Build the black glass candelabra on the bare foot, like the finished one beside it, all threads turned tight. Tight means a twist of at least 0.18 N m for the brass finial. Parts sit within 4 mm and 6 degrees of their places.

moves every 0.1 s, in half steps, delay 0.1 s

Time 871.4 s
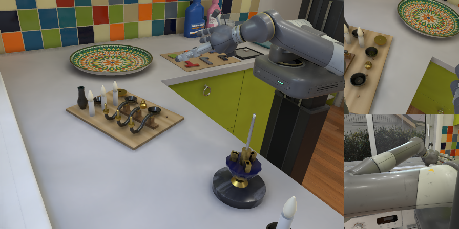C530 R524590519427546551552487585152t500408676i530590678m500590678r470590678e664587455

hold
Ri500503499r500503499
Ri500513494r500513494
Ri500520490r500520490
Ri500528482r500528482
Ri500522485r500522485
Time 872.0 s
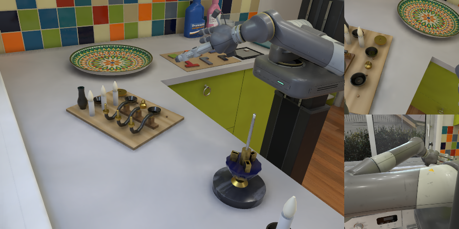C530 R524590519427546551552487585152t500408676i530605672m500590678r470605672e664587455

Ri500515489r500515489
Ri500508494r500508494
hold
Rt500501500m500499500
R500490500t500509500m500491500
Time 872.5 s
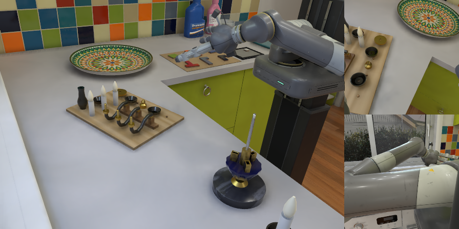C530 R524590519427546551552487585152t500407676i530624657m500590678r470624657e664587455

R500472500t500512500m500488500
R498448500t500511500m500489500
R496426497500498500500t500509499m500490499
R491416495500496498500t500508499m500489499
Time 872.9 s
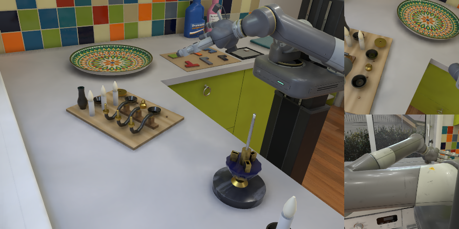C530 R524583519427546551552487585137t500418676i530623658m500578679r470623658e663583454

R483416491500492498500t500507500m500489500
R474432484498488498500t500507500m500488500
R469450479499484496500t500507500m500488500
R460476472501478494500t500507500m500488500
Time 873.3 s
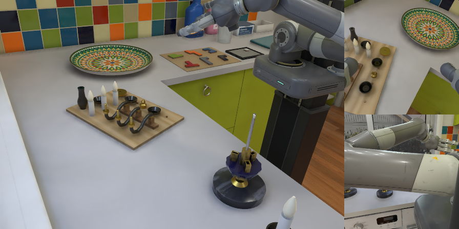C530 R520566517425548546546487588116t500426676i530623658m500566678r470623658e659566454

R449500464499474494500t500508500m500488500
R442520459499472492500t500508499m500488500
R440534457499468492500t500509500m500488500
R442542459499468492500t500510500m500488500e474396537
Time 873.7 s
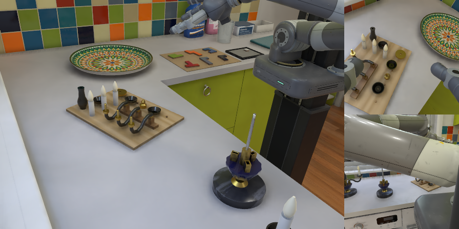C530 R509565509421553532528485595094t500434676i530623658m500551678r470623658e656549456

R445544461501468492500t500510500m500488500
R449548462501468490500t500510500m500488500
R457550465501468490500t500509500m500488500
R468552471500466490500t500511500m500488500
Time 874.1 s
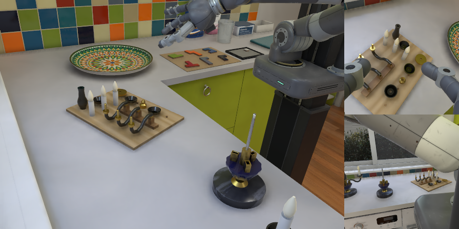C530 R497575500420559514504482598069t500445676i530623658m500537678r470623658e647526465

R478554474500466488500t500512500m500495500
R487554480502468488500t500512500m500495500
R493556481502468488500t500512500m500497500e433422585
R502558486502468488500t500512500
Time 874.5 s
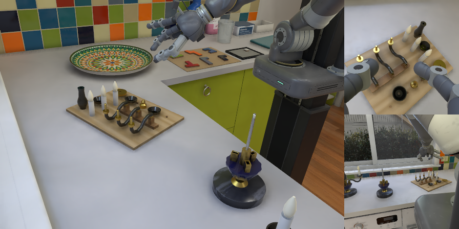C530 R491586494424565496479482596048t500457676i530623658m500528678r470623658e634504483

R509558491504468488500t500513500m500498500
R517560494504468486500t500503499i500501499m500494499r500501499
R521562495504468486500t500511496i500498501m500481493r500498501
R521560497506468487500t500503499i500501499m500497499r500501499
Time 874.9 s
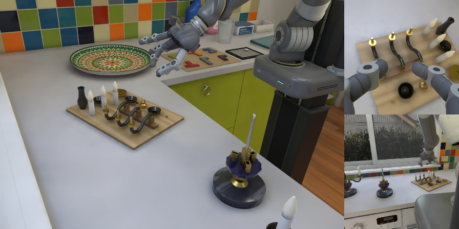C530 R493599491433572481455482587032t500469676i530623658m500524678r470623658e621495494

R520558499506470487500t500512497i500499500m500489496r500499500
R520552499506474489500t500501502i500503497m500511504r500503497
R516544498505478491500i500505496r500505496
R510540498505482493500r500503497
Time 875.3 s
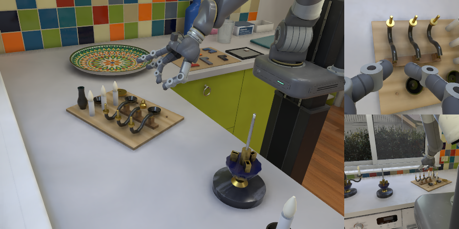C530 R497612490446578470435483574014t500477674i530618663m500514675r470618663e610495496

R501538494503486494500t500498501r500503497
R495532493503492496500i500505496r500505496
R491524493r500505496
R495514495i500502498
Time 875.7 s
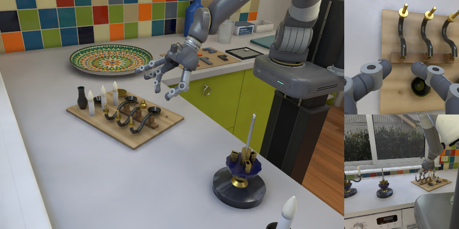C530 R498620489452582467427484566027t500474676i530623659m500524678r470618663e603499492

R498506500r500505496
hold
hold
R500502500r500502498
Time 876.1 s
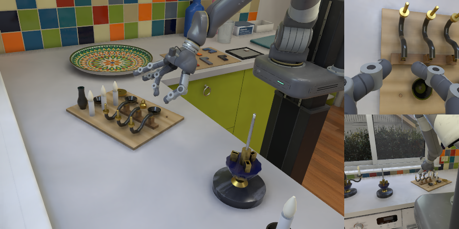C530 R497622488452582467427484566027t500474676i530625657m500524678r470623659e601500490

R492512499
R484524500
R478536499r500503497
R476540496500498502500
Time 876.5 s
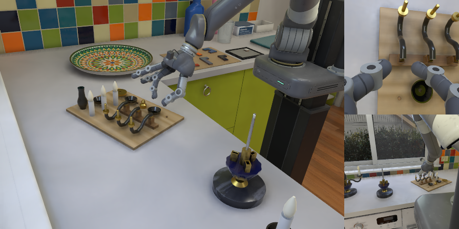C530 R495626488453582467427484566027t500474676i530625657m500524678r470622659e599503488

R479538495
R479536493
R479534489
R482532487
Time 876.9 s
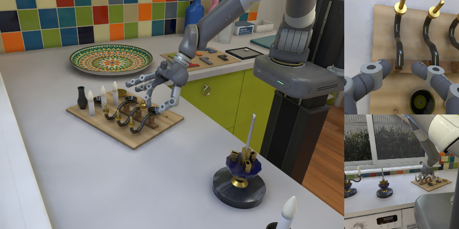C530 R490635487452581467426484566027t500474676i530625657m500524678r470622659e591510481

R487522490
R493514493t500505500m500495500r500502498
R494508497
Rt500505500m500494500
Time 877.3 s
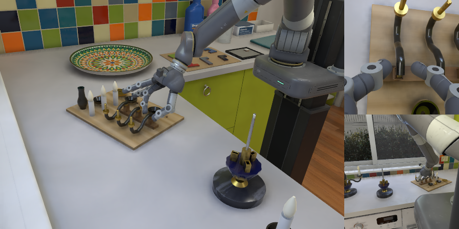C530 R488639485452581467426483566024t500475676i530625657m500522678r470622660e587516478

Rt500505500m500494500r500503497
Rt500505500m500494500
Rt500505500m500494500
Rt500500499m500494500
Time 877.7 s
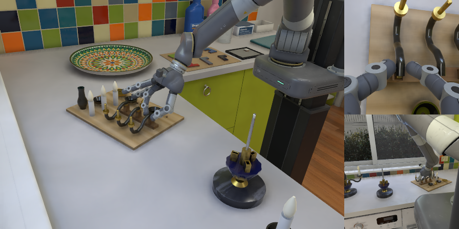C530 R487639485452581467426483566012t500480676i530625657m500515678r470621660e587516478

Rt500502499m500498499
Rt500510496i500497503m500486494r500502498
Rt500519492i500493506m500475486r500498501
Rt500525488i500493506m500466480r500495504
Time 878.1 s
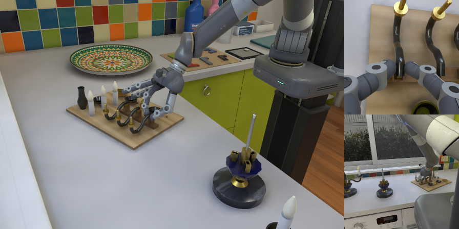C530 R487639485452581467426483566009t500481676i530624658m500513678r470620661e587516478

Rt500524489i500492506m500467481r500493505
Ri500492506r500495504
Ri500492506r500497502
Rt500522490i500492505r500499500
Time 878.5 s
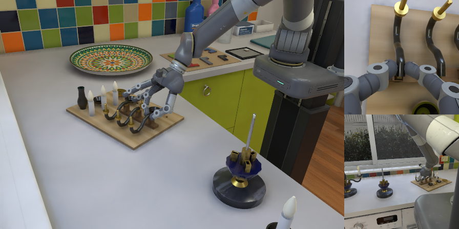C530 R487640484452581467426483566007t500483675i530614666m500513677r470609670e587516477

Ri500492505
R502498502i500492505r500501499
Ri500492505
R500498502i500493504
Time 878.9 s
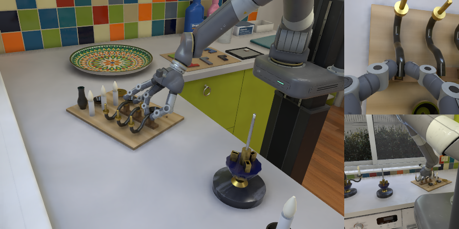C530 R487639485452581467426483566007t500483675i530605672m500512677r470603673e587516478

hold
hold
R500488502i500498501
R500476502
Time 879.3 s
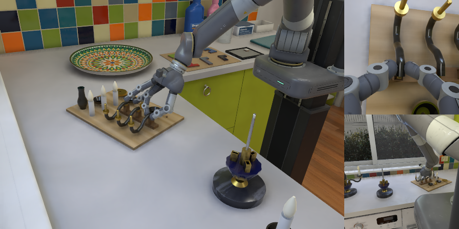C530 R487639485452581467426483566007t500483675i530599675m500512677r470603673e587516478

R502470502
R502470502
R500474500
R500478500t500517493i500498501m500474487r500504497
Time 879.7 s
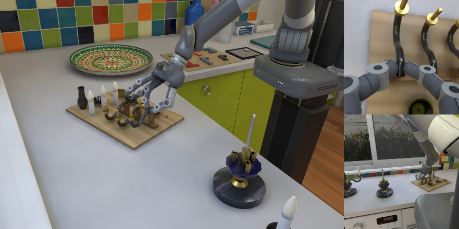C530 R487633485452581467426483566006t500483675i530598675m500512677r470603673e589512481

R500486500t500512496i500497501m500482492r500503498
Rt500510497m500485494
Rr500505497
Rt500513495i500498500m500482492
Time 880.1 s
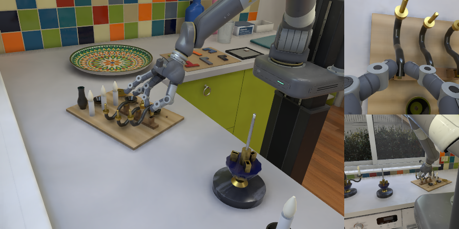C530 R487631485452581467426483566007t500482676i530595676m500513678r470602674e591510482

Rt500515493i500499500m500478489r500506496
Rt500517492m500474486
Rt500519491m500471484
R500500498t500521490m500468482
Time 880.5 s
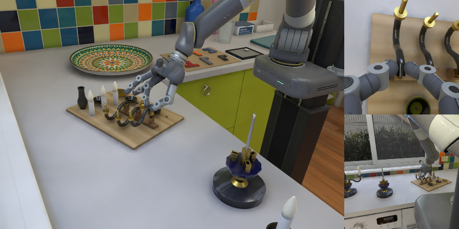C530 R487631485452581467426483566006t500483675i530594676m500513678r470604673e591510482

Rt500522489m500467481
hold
hold
R507496495500494500500
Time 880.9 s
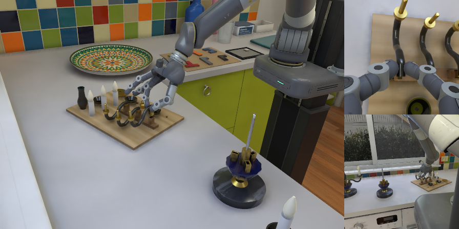C530 R487631484452581467426483566006t500484675i530594676m500512678r470604673e591510482

R514490490500486500500
R521482483498478502500e506484517
R528478476498470502500
R530476472498466500500
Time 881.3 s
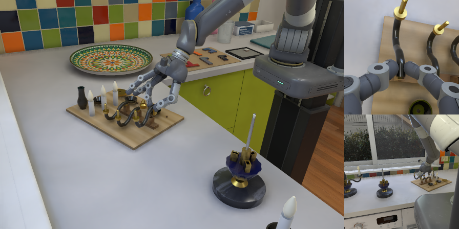C530 R491628481456581461419483556006t500484675i530594676m500512678r470604673e592508484

R530474472498464500500
R531474470498462500500
R531476468498462500500
R531476470498462502500
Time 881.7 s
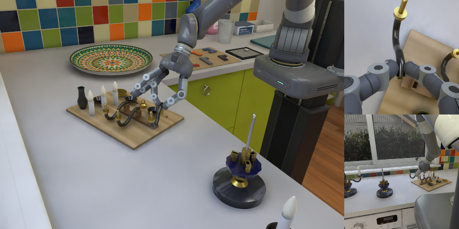C530 R498623474469580450406483531006t500484675i530594676m500512678r470604673e592502491

R530474472498464502500
R533474471498464500500
R531474470498464500500
R531476468498462498500
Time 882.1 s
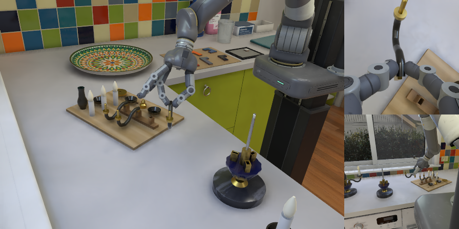C530 R506617468483580442402482504006t500484675i530594676m500512678r470604673e592499497

R531474470498462498500e495498507
R531476470498464500500
R531476468496464499500
R531474468496464499500
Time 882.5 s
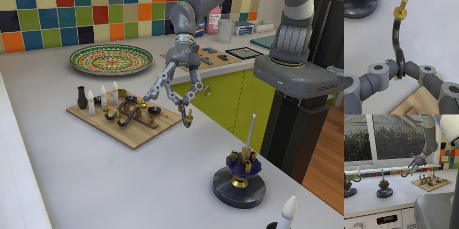C530 R513612461500579439404482477006t500484675i530594676m500512678r470604673e592498500

R529474468498464498500
R531474466498462498500
R531476466498462500500
R529476470498464500500
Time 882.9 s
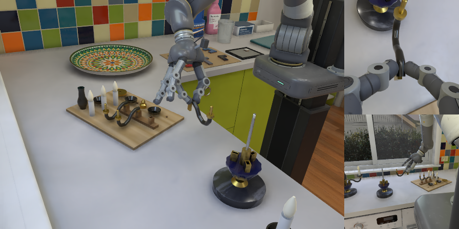C530 R520606454518578440415482451006t500484675i530594676m500512678r470604673e590497501

R531474468498464498500
R531474466496464497500
R531476466496464497500e490510486
R531474468498464498500
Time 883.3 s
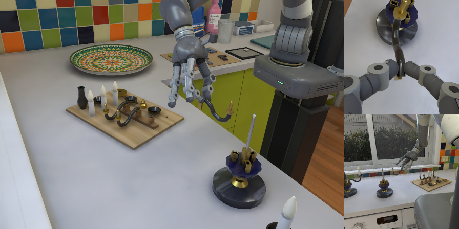C530 R528601447534577446431481430006t500484675i530594676m500512678r470604673e589498501

R531474466498462498500
R531476466498462498500
R531476466498464498500
R531474466498464498500
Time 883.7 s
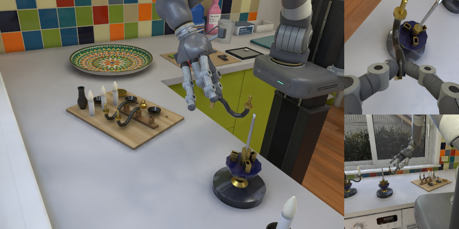C530 R535595439548577458454481413006t500484675i530594676m500512678r470604673e587501498

R531474466498464498500
R531476466498464498500
R534476465498464498500
R534476465501464496500
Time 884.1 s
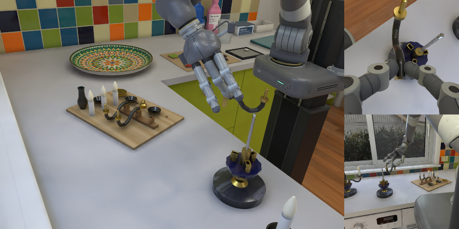C530 R542590432559576472480481404006t500484675i530594676m500512678r470604673e584503495

R533474467500464498500
R531476466498464498500e490526474
R533474467499464496500
R536480465501464496500
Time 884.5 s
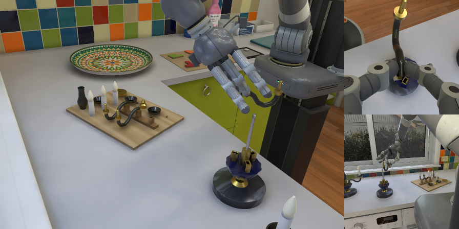C530 R550584425565575490507481402006t500484675i530594676m500512678r470604673e582508490

R534488465500464498500
R531504468500466498500
R529520472501470496500
R524542475501474496500
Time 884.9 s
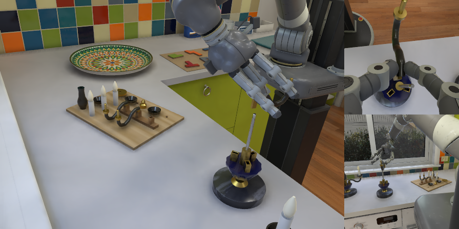C530 R557583418567574508532481407006t500484675i530594676m500512678r470604673e579515484

R519564481500478498500
R514580486500486498500e501538466
R509586491498492500500
R505580497498496500500
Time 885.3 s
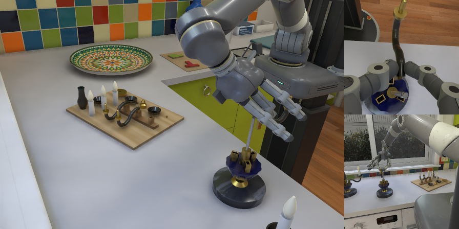C530 R561598414566573518545481413006t500484675i530594676m500512678r470604673e577524477

R502564500
R500544502t500521490m500466480
R500526500500500502500
R500512500
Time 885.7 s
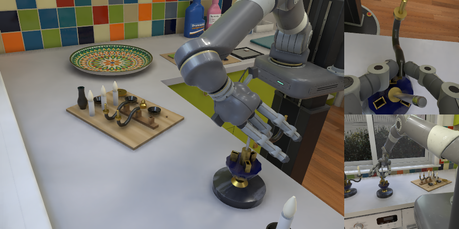C530 R561611414566573518546480414006t500484675i530594676m500512678r470604673e576529473

hold
hold
hold
R500500500
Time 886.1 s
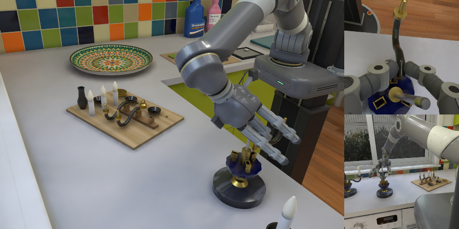C530 R561612414565573518546480414006t500484675i530594676m500512678r470604673e576530473

R500504502
R498508502500500498500
R498510502
R496510501
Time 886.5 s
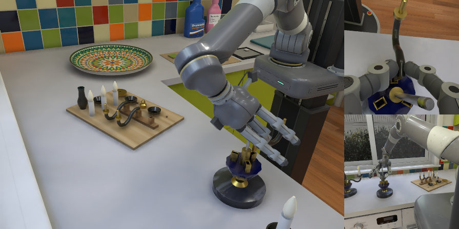C530 R561613414566573518546480414006t500484675i530594676m500512678r470604673e576530473

R498508502
R500508500498500500500
R500510500
R500510500
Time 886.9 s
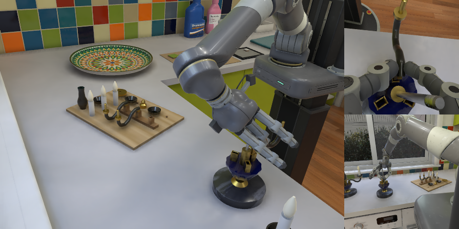C530 R561615414566573518546479414006t500484675i530594676m500512678r470604673e575531472

R500510500
R500510500
R500510500
R500508500
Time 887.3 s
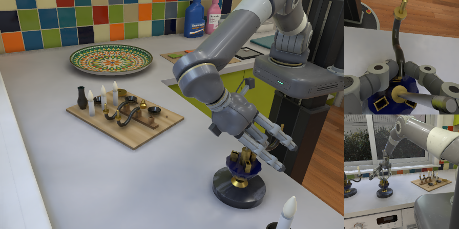C530 R561618414566573518546479414006t500484675i530594676m500512678r470604673e575532472

R500508500
R500510500
R500510500
R500508500
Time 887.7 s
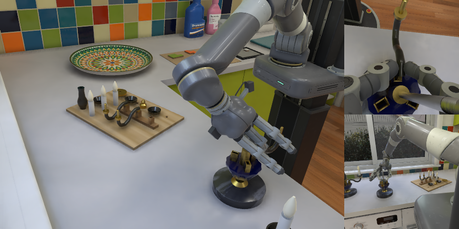C530 R561620414566573518546479414006t500484675i530594676m500512677r470604673e575533472

R500508500
R500508500
hold
R500504500
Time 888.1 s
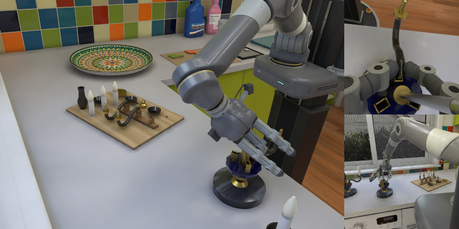C530 R561621414566573518546479414006t500484675i530594676m500512677r470604673e575534471

hold
hold
R500500500
hold
hold
hold
R500500500
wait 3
R500502500t500515494m500475488r500503498
R500504500500500498500t500504498m500492497r500501499
Rt500499500m500501500r500501500
Rt500498500m500502500
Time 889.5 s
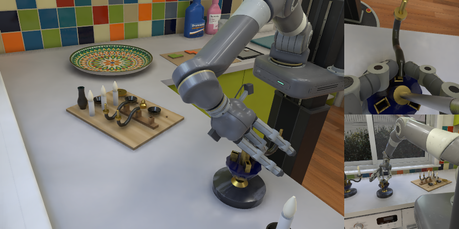C530 R561621414566573518546479414006t500483675i530594676m500513678r470603673e574534471

Rt500497500m500503500
R500502500t500496500i500502499m500504500r500503498
R498488500t500490500i500515492m500510500r500511493
R496474499i500520489r500513491
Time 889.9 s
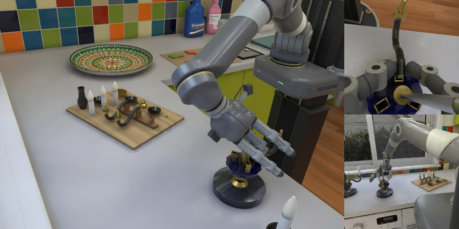C530 R561622414567572518546479414013t500480675i530594676m500516678r470604673e574534471

R494464499t500495500i500518490m500506500r500512492
R494462499i500515490r500509493
R494468499i500512491r500507494
R496480499i500509492
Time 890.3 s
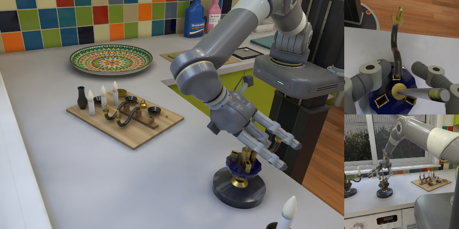C530 R560615414567573518546479414029t500473676i530615665m500524678r470618663e574532473

R498490500r500505496
Ri500503497r500505496
hold
hold
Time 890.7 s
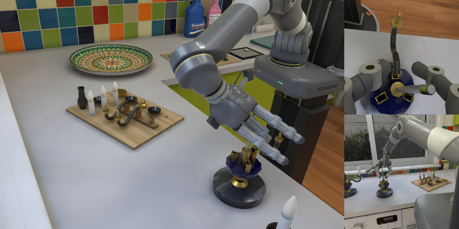C530 R559612414567572518546479414029t500472676i530623658m500524678r470622659e574532473

R500482500r500502498
R500460500
R500432502
R495410505500500502500
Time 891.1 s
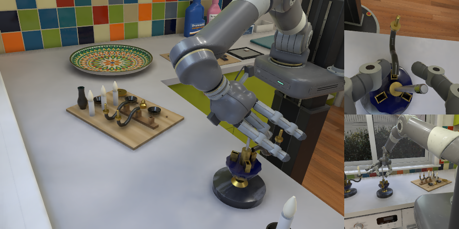C530 R559608414567572518546479414029t500472676i530625656m500524678r470623659e574530474

R488400512r500503497e503472521
R481400517500498502500e495478521
R468412527501496504500e484486526
R454426538501494504500e469494534
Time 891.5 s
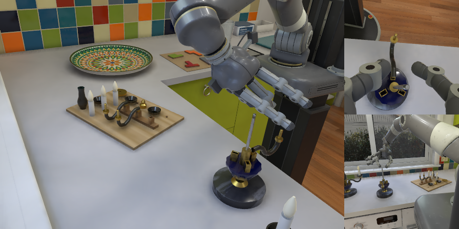C530 R557587416565574517547479414029t500473676i530625657m500524678r470623659e574524479

R442450550501494506500e455496544
R430474560499494508500e448498553
R425498568499492508500e454500548
R423516567499492510500e466498535
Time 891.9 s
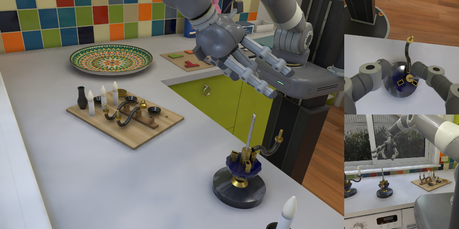C530 R544575426560578520551482416029t500473676i530625657m500524678r470622659e566522489

R426532564500492510500
R428540564500492510500
R426542564499492510500
R426542564498492512500
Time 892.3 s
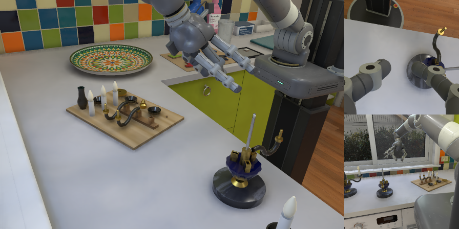C530 R527581441553582522557485420029t500473676i530625657m500524678r470622659e559522496

R428542562498492512500
R428542560498492512500
R428542562499492510500
R426542564499492510500
